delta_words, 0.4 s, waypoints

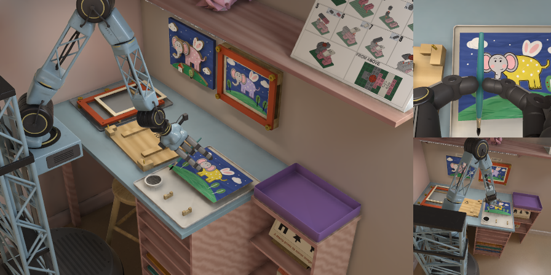R -69 1377 1852, 50 80 33, 58 -2 -82, 4, tips 0 -17 158, 30 115 164, 0 10 161, -30 115 164. Base. Camera 1482, 0 58 82, 100 0 0

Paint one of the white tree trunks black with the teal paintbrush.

R right 18 down 4 away 38 tipaway 2 ccw 18 tipright 1 close 4t500501500i500500500m500498499r500500500 B500500500
